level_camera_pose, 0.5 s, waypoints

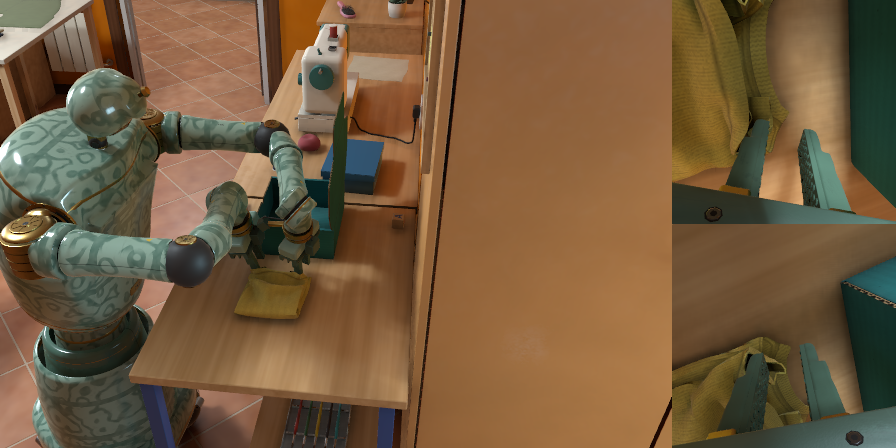R -195 989 1251, 24 95 19, 22 -24 94, 27. L -84 987 1232, 2 97 26, 47 -24 85, 25. Base. Camera 1026, 0 58 82, 100 0 0
R451747563524595519522476594027 L479747558502597526547476585025 B500500500

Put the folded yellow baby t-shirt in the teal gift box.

R451747564525594522522472593027 L479747559502596528549474584025
